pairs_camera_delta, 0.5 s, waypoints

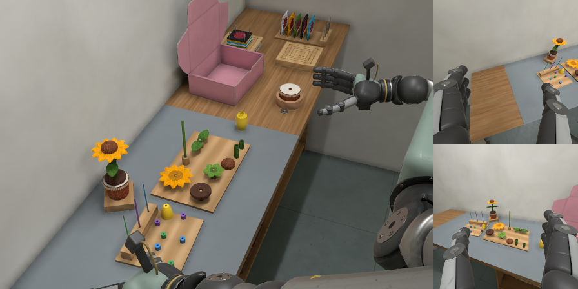R 275 -135 1343, -99 3 11, 6 -69 72, 126, tips 0 -75 145, 23 74 147, 0 74 147, -23 74 147. L -158 210 765, -71 8 70, 63 -37 68, 126, tips 0 76 145, 23 -74 147, 0 -74 147, -23 -74 147. Base. Camera 1061, -2 -77 -64

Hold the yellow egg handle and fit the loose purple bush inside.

R: position x=+0 y=+1 z=-3 rotation rx=+0.2 ry=+0.1 rz=-0.1 | L: position x=+0 y=+2 z=-2 rotation rx=+0.2 ry=+0.1 rz=-0.1 | base forward=+15 left=-24 turn_left=-2.4
